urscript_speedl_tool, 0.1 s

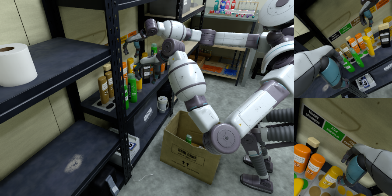R -119 507 1350, -15 99 7, -90 -16 41, 55, tips 21 21 153, 30 96 155, 5 96 154. L -1 494 938, -13 99 7, 88 15 -46, 60, tips 21 -17 153, 30 -98 154, 6 -98 154. Base. Camera 1339, 0 55 83, 100 0 0

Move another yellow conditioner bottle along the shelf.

speedl(in_tool([0.021, 0.008, -0.004, -0.01, 0.01, -0.04]), a=5) # right
rq_move(137) # right
set_thumb([0.000, 0.000, 0.000]) # right
set_index([0.000, 0.000, 0.000]) # right
set_middle([0.000, 0.000, 0.000]) # right
speedl(in_tool([0.000, 0.000, 0.000, 0.00, 0.00, 0.00]), a=5) # left
rq_move(126) # left
set_thumb([0.000, 0.000, 0.000]) # left
set_index([0.000, 0.000, 0.000]) # left
set_middle([0.000, 0.000, 0.000]) # left
set_base([0.000, 0.000, 0.00])
